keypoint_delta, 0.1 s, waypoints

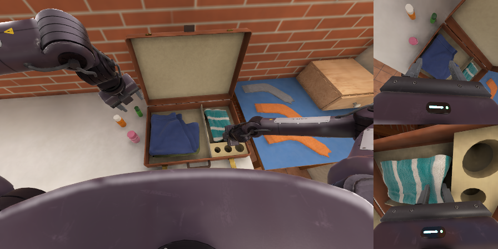R 241 712 310, -4 94 34, 12 34 -93, 30. L -221 400 322, 0 96 27, 75 -17 64, 69. Base. Camera 757, 0 87 48, 100 0 0

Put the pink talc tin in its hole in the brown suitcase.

R500484494500496507501501494 L499500500502499500503500500 B500501500
